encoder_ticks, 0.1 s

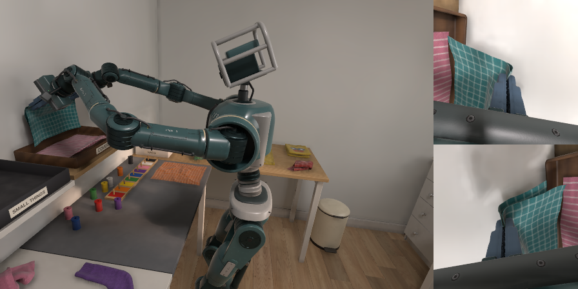R joints 103 2 -80 45 51 -64 -42, 746 -27 522, 85 1 -53, -53 0 -85, 2. L joints 97 21 -70 59 49 -66 -52, 749 165 519, 85 0 -53, 53 -1 85, 2. Torso joints 455. Base. Camera 19 927 732, 10 -93 -35, -99 -13 6
3222,2065,1141,2560,2627,1315,1575,2,3154,2283,1254,2720,2605,1292,1460,2,455,0,0,2048

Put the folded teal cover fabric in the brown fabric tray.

3210,2050,1142,2523,2626,1335,1561,0,3146,2272,1253,2694,2602,1311,1452,0,455,0,0,2048
